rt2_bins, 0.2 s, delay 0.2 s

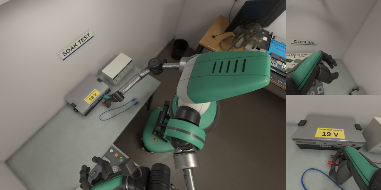R 572 126 33, 10 48 -87, 83 -52 -19, 0, tips 17 35 106, 19 55 108, 6 45 62, -10 42 56, -22 42 51. L 317 443 585, 78 -26 -58, -32 -95 0, 18, tips 15 -30 125, 23 -64 125, 6 -64 125, -10 -40 66, -21 -39 60. Base. Camera 196 362 1059, 12 -39 -91, -92 -38 4

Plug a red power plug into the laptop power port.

0 131 132 134 152 152 94 255 129 129 127 128 127 128 128 128 128 128 128 128 128 128 128 128 128 128 128 128 128 205 128 128 128 128 128 128 128 128 128 128 128 128 128 128 128 128 128 128
